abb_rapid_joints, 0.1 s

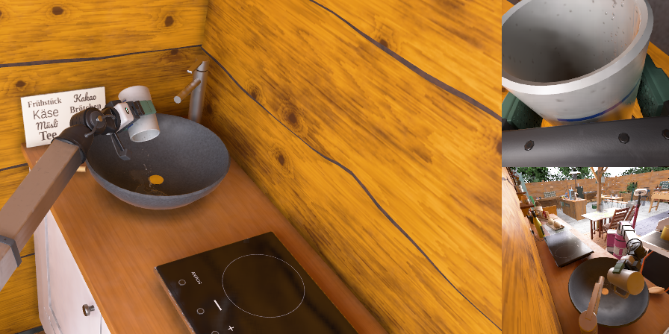R joints 2 103 228 272 -43 -34 -10, 1107 -122 197, 88 -41 -22, 10 63 -77, 86. Camera -234 -610 1089, 81 9 -58, 23 -96 17
MoveAbsJ [1.9,102.8,228.2,271.9,-42.5,-34.4,-10.2], vmax, fine, tool0;
g_MoveTo 85.8;

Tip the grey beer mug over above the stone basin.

MoveAbsJ [2.6,102.9,225.9,269.2,-41.4,-33.8,-1.4], vmax, fine, tool0;
g_MoveTo 75.7;
